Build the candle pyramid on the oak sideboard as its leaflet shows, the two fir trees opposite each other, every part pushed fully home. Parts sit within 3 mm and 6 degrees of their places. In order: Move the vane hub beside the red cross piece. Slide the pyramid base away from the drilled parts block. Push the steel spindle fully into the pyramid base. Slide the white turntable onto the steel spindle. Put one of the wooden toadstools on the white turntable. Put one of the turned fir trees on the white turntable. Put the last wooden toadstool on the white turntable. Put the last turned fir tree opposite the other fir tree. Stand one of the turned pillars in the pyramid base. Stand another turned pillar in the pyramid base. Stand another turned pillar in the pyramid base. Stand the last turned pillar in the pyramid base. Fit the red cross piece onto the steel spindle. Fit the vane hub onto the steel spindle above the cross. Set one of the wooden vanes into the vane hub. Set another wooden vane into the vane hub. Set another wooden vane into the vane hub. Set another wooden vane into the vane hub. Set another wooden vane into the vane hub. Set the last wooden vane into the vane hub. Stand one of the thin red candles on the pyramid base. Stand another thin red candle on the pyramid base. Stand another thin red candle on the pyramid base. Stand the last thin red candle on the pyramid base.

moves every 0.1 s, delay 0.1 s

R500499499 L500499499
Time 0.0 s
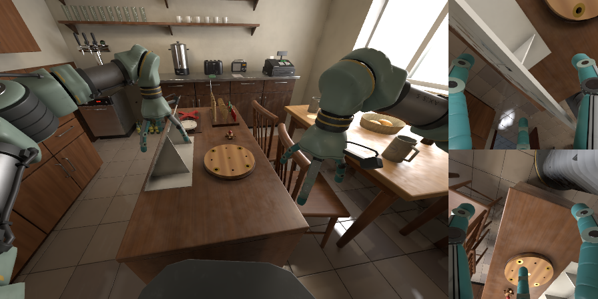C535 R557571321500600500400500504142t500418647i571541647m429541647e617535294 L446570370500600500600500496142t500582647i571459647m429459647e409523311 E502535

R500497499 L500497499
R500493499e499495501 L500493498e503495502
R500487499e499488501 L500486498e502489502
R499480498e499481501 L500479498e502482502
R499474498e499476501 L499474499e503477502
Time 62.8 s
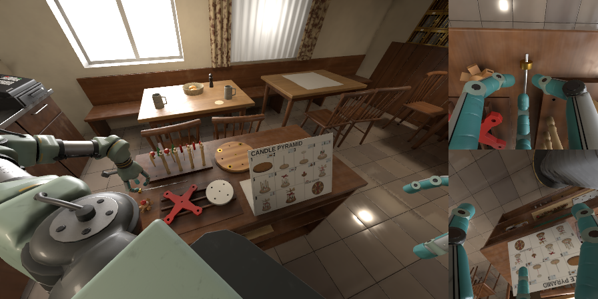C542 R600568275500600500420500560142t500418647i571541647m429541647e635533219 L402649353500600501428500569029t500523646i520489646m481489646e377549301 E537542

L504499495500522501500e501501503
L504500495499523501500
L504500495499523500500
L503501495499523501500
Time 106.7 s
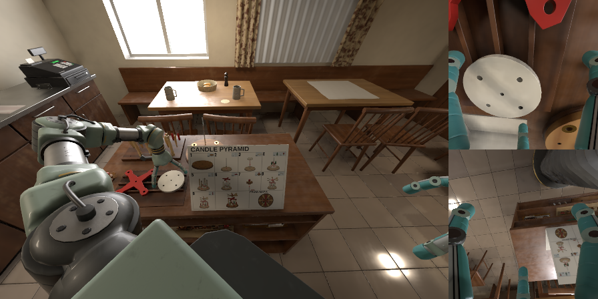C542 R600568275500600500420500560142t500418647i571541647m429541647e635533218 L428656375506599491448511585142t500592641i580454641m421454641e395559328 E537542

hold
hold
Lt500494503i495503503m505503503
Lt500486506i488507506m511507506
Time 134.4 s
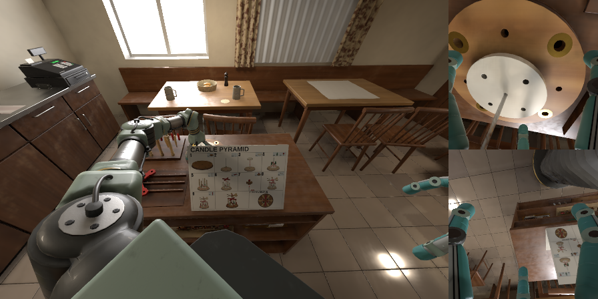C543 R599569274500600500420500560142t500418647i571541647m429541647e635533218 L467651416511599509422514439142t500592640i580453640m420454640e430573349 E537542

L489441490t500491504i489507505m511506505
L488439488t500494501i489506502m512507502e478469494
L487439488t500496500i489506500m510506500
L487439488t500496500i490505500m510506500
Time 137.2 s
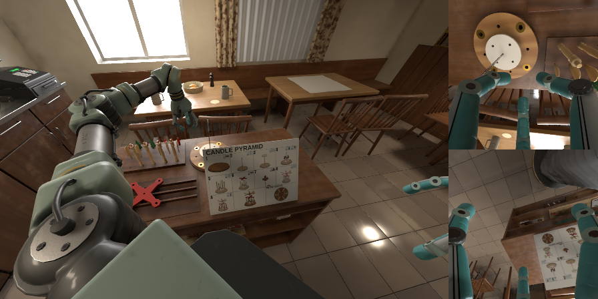C542 R599568274500600500420500560142t500418647i571541647m429541647e634533218 L457602408511599509422514439043t500530646i525485646m475485646e413551343 E537542

B464557460
B466554462
B469550465
B473544469
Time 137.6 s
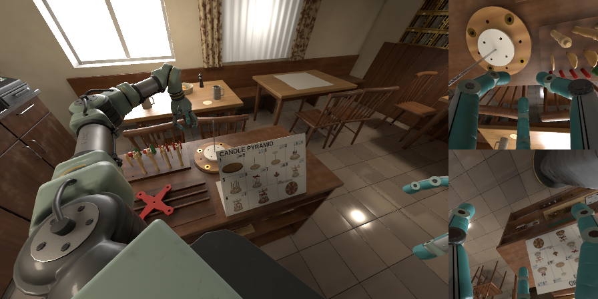C542 R600568275500600500420500560142t500418647i571541647m429541647e636533219 L458602408512599509422514439044t500530646i526485646m474485646e414551344 E537542

B477537474
B481529480
B486520486
B492511492
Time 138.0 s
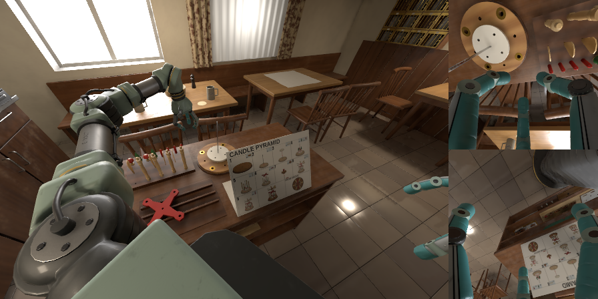C543 R600568274500600500420500560142t500418647i571541647m429541647e636533218 L459603408511599509422514439044t500530646i526485646m474485646e415551343 E537542

hold
hold
hold
hold
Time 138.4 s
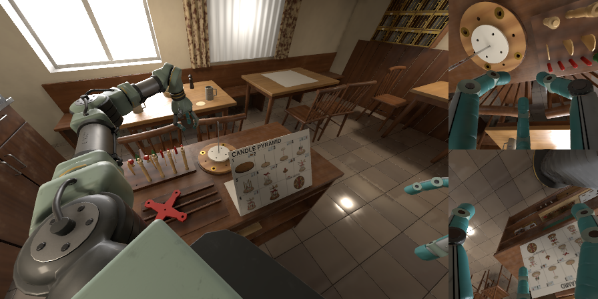C542 R600569274500600500420500560142t500418647i571541647m429541647e636533218 L458602408511599509422514439044t500530646i526485646m474485646e414551344 E537542

hold
hold
hold
hold
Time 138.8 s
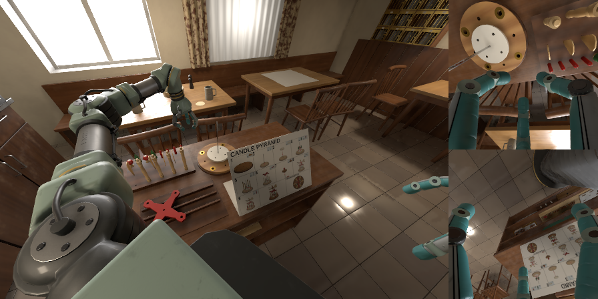C542 R599568274500600500420500560142t500418647i571541647m429541647e635533218 L457602408511599509422514439044t500530646i526485646m474485646e413551343 E537542

hold
E501500
E516499
E541498
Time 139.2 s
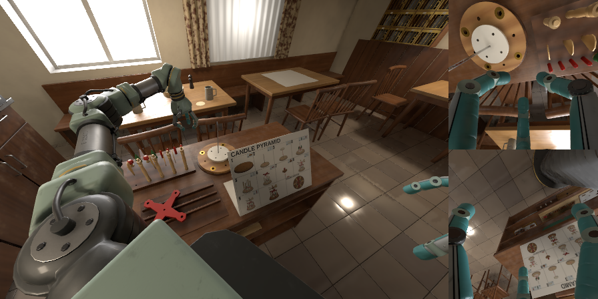C542 R600568274500600500420500560142t500418647i571541647m429541647e635533218 L458602408511599509422514439044t500530646i526485646m474485646e413551343 E537542

E566497
L499498498 E575496
E561497
R500499498
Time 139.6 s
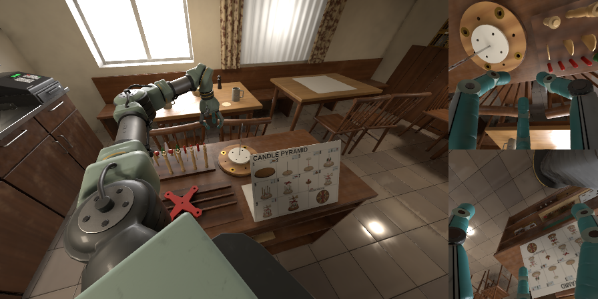C542 R607569252500600500434500576142t500418647i571541647m429541647e629533190 L497603413513599506411514457044t500530646i526485646m474485646e439551359 E549542

hold
hold
hold
hold
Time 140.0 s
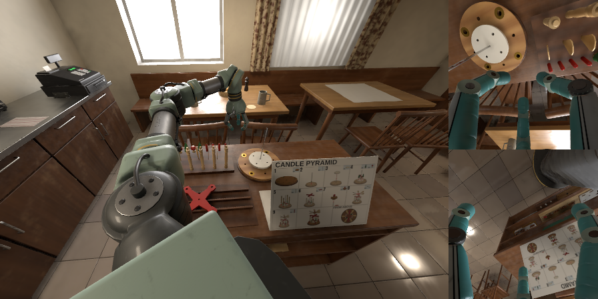C541 R609569239500600500445500583142t500418647i571541647m429541647e623533174 L520603412514599504406514468044t500530646i526485646m474485646e456551366 E556541

hold
L498499498
L489502495500500501500
L477506493500501502500
L461509493500501503500
L450511494501502504500
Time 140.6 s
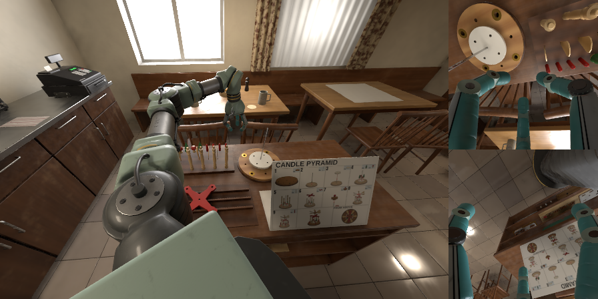C541 R609569239500600500445500583142t500418647i571541647m429541647e623533174 L516604411512599504406513469044t500530646i526485646m474485646e453552365 E556541

L442510497501502504500
L439510501500502504500
L439509505500501504500
L440510508500501504500
